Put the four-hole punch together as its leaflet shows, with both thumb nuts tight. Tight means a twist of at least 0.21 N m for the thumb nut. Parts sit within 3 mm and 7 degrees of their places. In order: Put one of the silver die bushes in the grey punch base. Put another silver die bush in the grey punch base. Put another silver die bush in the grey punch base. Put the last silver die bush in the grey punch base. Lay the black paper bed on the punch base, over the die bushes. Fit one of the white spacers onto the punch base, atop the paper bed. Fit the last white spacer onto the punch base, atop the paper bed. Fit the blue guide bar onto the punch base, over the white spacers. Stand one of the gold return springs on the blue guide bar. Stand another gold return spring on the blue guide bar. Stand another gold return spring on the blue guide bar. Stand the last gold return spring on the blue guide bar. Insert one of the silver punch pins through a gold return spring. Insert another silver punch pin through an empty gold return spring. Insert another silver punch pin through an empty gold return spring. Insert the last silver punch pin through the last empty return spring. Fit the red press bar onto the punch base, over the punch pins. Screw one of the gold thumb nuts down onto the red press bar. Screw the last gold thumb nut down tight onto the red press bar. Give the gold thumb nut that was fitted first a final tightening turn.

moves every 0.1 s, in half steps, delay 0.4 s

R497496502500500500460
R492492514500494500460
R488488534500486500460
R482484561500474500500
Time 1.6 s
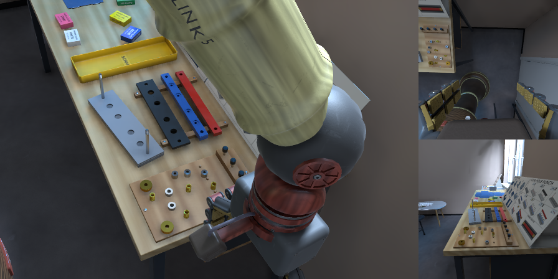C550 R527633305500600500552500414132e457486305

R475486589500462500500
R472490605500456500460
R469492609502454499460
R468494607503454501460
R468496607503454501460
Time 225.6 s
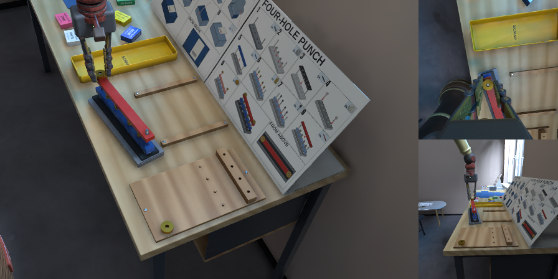C550 R449692464500600500598500518025e429540399

R499496494500608500500
R499496494501608502500
R498496497501608502500
R498496497500608500500
R498496497500610500500
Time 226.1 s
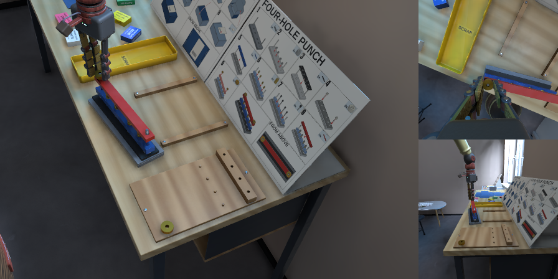C550 R449692463500600500568500426025e429540399

R498496497500610500500
R498496497500608500500
R498496497500608500500
R498496497500608500500
R500496496500608500500
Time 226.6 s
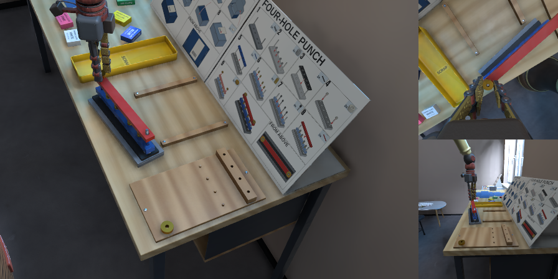C550 R449692463500600500474500404025e429540399

R500496496500606500515
R500496496500588500512
R500496496500562500500
R500496496500532500500
hold
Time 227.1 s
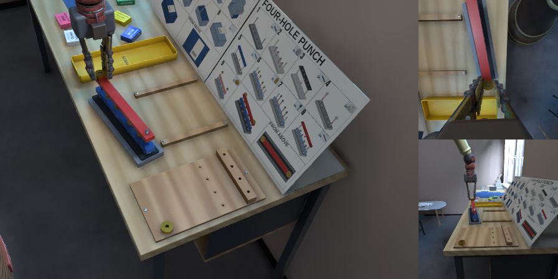C550 R449692463500600500405500470025e429540399

R499496498502502499500
hold
R499496498
hold
hold
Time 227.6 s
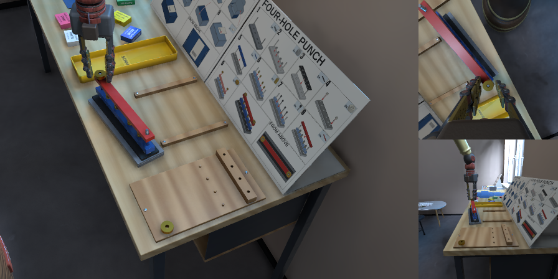C550 R449692463500600500400500499037e429540399

hold
R501494497500478500500
R501494497500452500500
R499496498500424500500
R498498497500404500500
R500496496500394500500
R501494497500394500500
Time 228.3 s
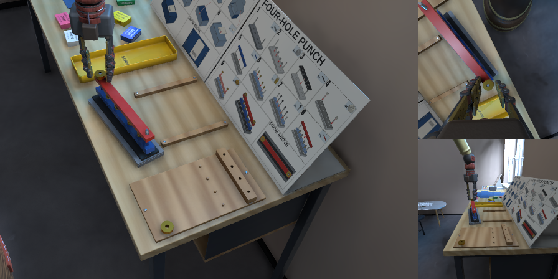C550 R449692463501600500401501488037e429540399

R501496497500394500500
R499496498500392500500
R499496498500392500500
R501496497500392500500
R500496496500394500500
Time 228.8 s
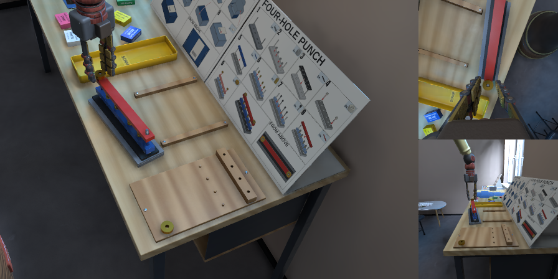C550 R449691463500600500448500415037e429540399

R500496496500394500500
R499496498500392500500
R499496498500392500500
R499496498500392500500
R501496497500392500500
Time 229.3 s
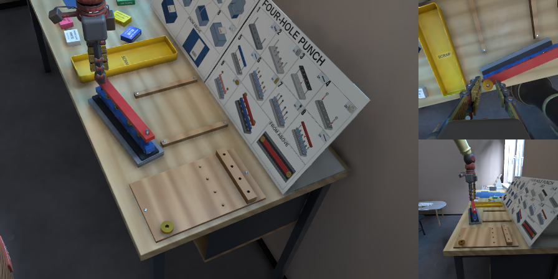C550 R449692463500600500544500410037e429540399

R501496497500394500500
R499496498500394500500
R499496498502392499500
R498496497502392499500
R498494497500394500500
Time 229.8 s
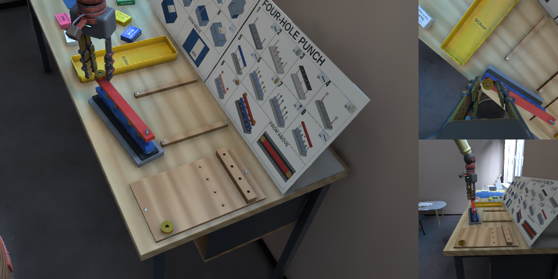C550 R449692463500600500599500489037e429541399

R499494498500394500500
R499496498500392500500
R500498496500396500481
R500496496502414499500
R499494498502442499500
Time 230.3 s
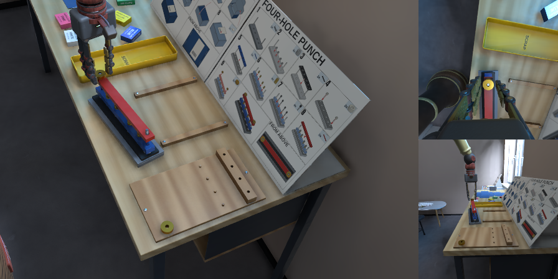C550 R449691464500600500564501577037e429541399

R499494498500490500500
R498496497500536500500
R500498496500572500500
R500498496500596500500
R500498496500606500500
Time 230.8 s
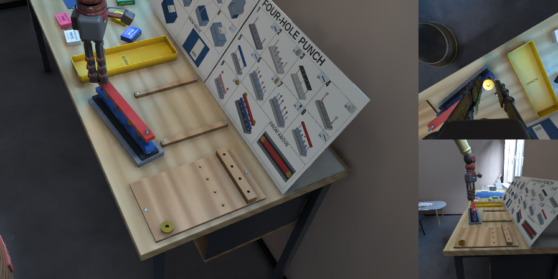C550 R449691464500600500495500600028e429541399

R500498496500608500490
R500498496500606500500
R500498496500606500500
R500498496501608502500
R500498496501608502500
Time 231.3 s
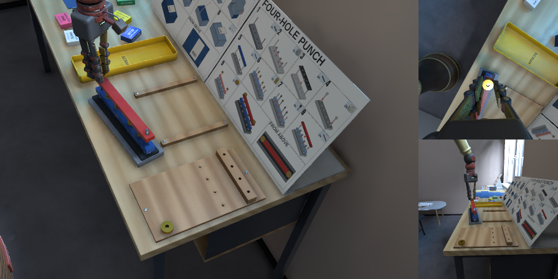C550 R449691464500600500566500575025e429541399

R500498496500608500500
R500498496500606500500
R500498496500606500500
R500498496500608500500
R500498496501608502500
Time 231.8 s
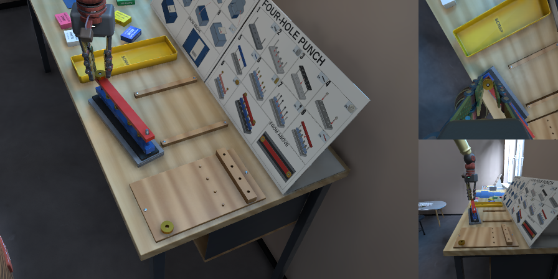C550 R449691464500600500599500485025e429540399

R498498497501606502500
R498498497500606500500
R498498497500608500500
R498498497500608500500
R501498497500608500500
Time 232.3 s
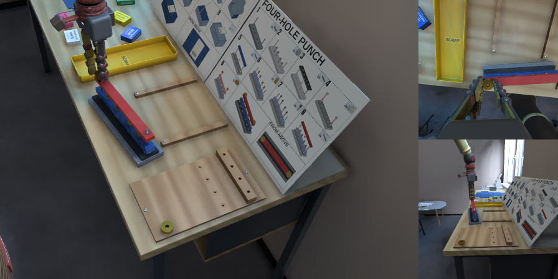C550 R449692463500600500542500409025e429540399

R501498497500608500500
R501498497500606500500
R501498497500606500500
R501498497500604500515
R501498497500586500512
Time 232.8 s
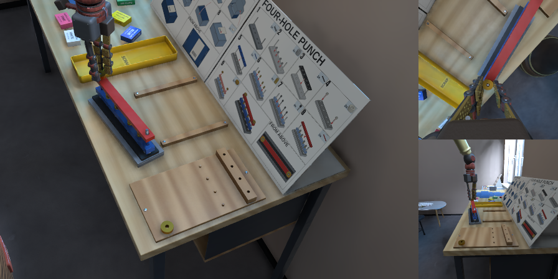C550 R449692463500600500446500416025e429540399

R501498497500562500500
R501498497500532500500
R501498497500510500500
hold
hold
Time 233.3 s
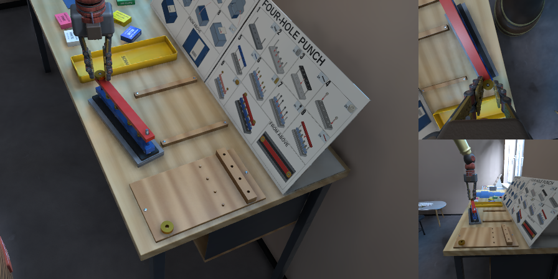C550 R449692464500600500401500488025e429541399

R498494497
hold
hold
hold
R501480497
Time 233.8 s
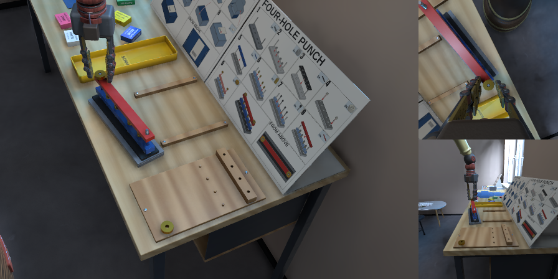C550 R449692463500600500400500497037e429541399

R504464491500496500500
R514464470502486499500
R525476442500474500500
R537486420500464500500
R547490409500458500500
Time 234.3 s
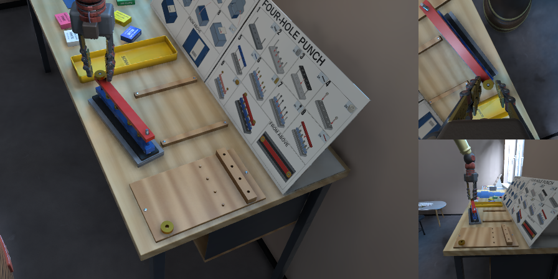C550 R449689463500600500400500496037e429538398

R549494401498456501500
R549496401498456501500
R547496402499456498500
R546498400499456498500
R547496402499456498500
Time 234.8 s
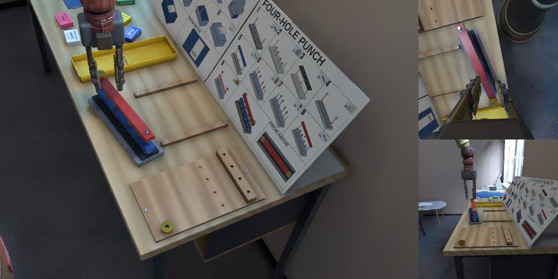C550 R460685443500600500407500464037e436528388

R549498401497456499500
R550498403499456498500
R547500402500456500500
R547500402498454501500
R547504402497454499500
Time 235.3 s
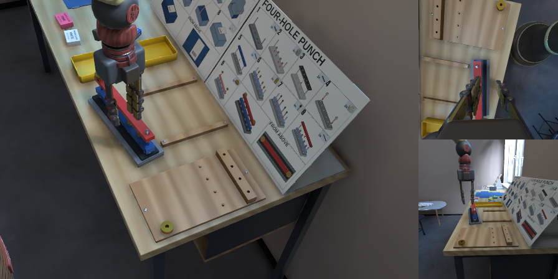C550 R473685417500600501429501430037e447522376

R547510402499456498500
R547516402499456498500
R546524405499456498500
R545532410499456498500
R538548422499456498500
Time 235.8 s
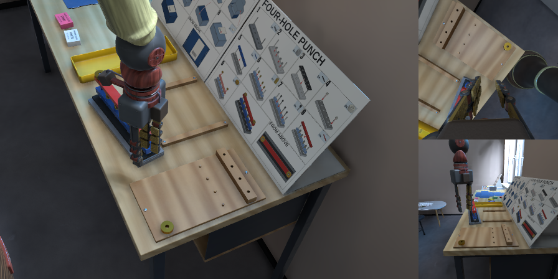C550 R486687391500600501463501407037e458520362

R529562437499460498500
R516560462499472498500
R508546486499482498500
R501524497
hold
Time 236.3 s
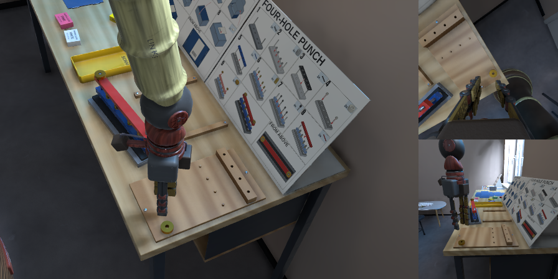C550 R497698369499600501503501400037e472529352

hold
hold
hold
hold
R499498498
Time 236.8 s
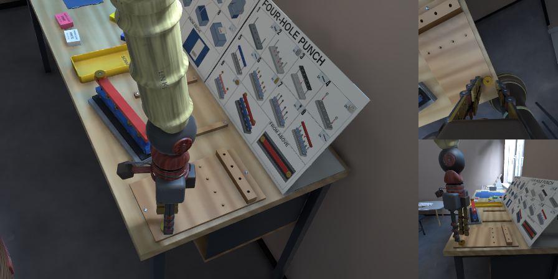C550 R498705368500600500510500401037e474535352

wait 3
R499512498
R499526498
R498530497
R500522500
R499512498
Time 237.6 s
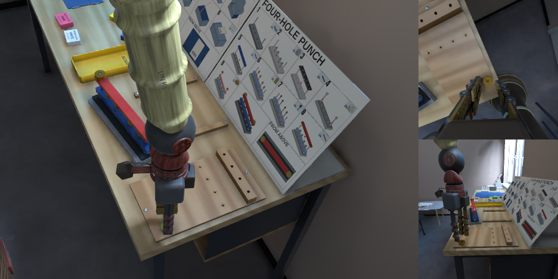C550 R498705368500600500510500401037e475536352

hold
hold
R498496497500500500480
hold
hold
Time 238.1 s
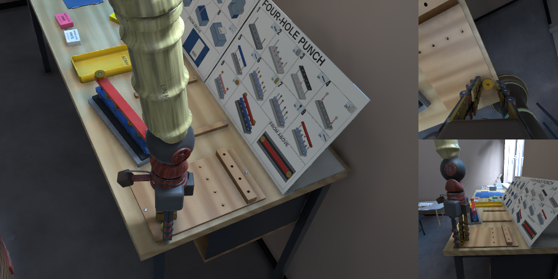C550 R498712368500600500510500401037e476541354

R502498499
hold
hold
hold
hold
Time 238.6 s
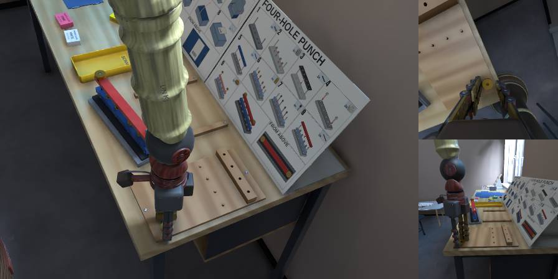C550 R497712368500600500510500401036e476541354

hold
hold
hold
hold
R499476498500492500500
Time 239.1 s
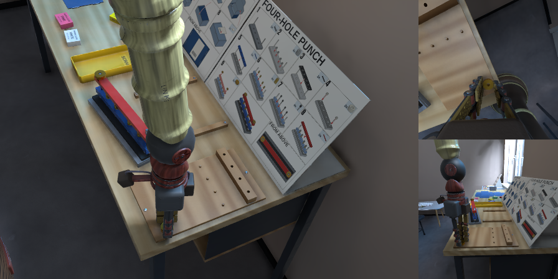C550 R498712368500600500510500401025e476541354

R497452499500482500500
R498428504502462499500
R493414511500444500500
R490408525498434501500
R487414539498432501500
R483428556500430500500
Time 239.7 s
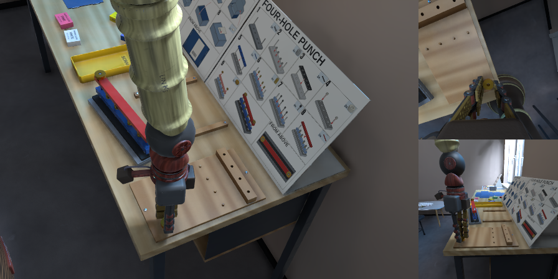C550 R497704368500600501525501403025e473533352

R481440571500430500500
R475460580499432503500
R473474588501432502500
R471488589501432502500
R472492591500432500500
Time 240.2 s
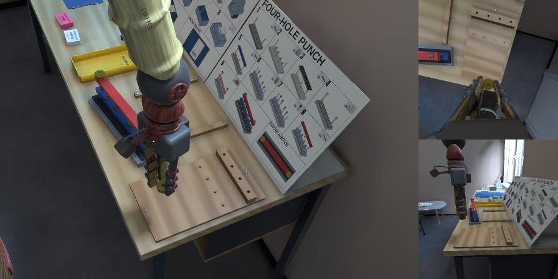C550 R493683381501600500577499437025e461517355

R471498589501432502500
R470500587503432501500
R474504583503436501500
R478508570503444501500
R485516545503464501500
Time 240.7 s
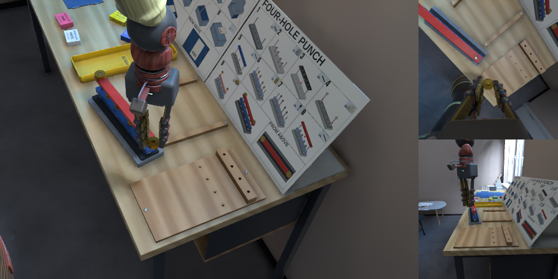C550 R486680405500600499600500495025e454519368

R494518520503482501500
R498512504502492499500
hold
hold
hold
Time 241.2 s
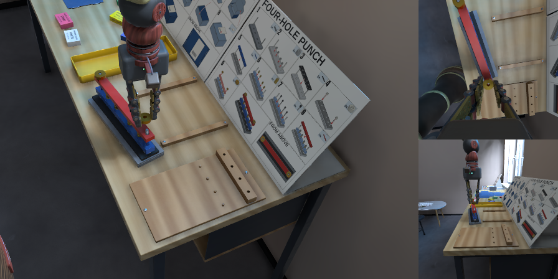C550 R481684421499600499593501537025e450525376

hold
hold
hold
hold
hold
R500498493
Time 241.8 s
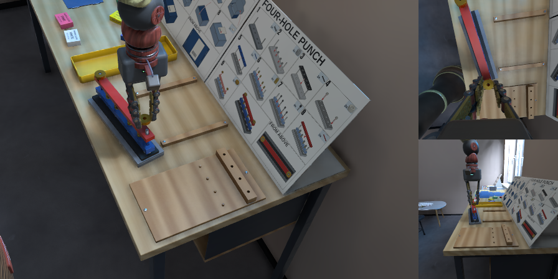C550 R481685422500600500593500538025e450525377

R502502492
R503502489
R504502488
R503500489
R504502491
R502502492
R502504492
